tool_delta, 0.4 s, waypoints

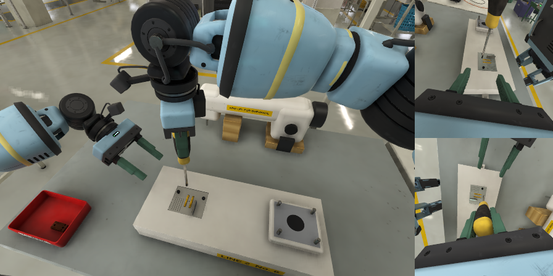R -50 282 268, -1 100 1, -14 -1 99, 29. L -145 391 300, 77 52 -35, -41 -1 -91, 59. Base. Head 6 45. Camera 529, 0 70 71, 100 0 0

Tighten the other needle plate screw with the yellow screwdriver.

R516511501500500395471 L500500500
